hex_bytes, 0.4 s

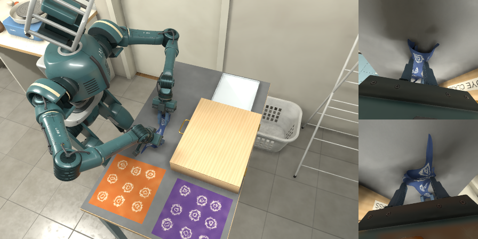R -162 1075 711, 19 88 44, -92 0 39, 61. L -133 1075 812, -15 88 -45, 95 0 -32, 25. Base. Camera 1091, -4 79 61, 100 5 0

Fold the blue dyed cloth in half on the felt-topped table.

8008008008008008006C083F805885800800800C59800800800
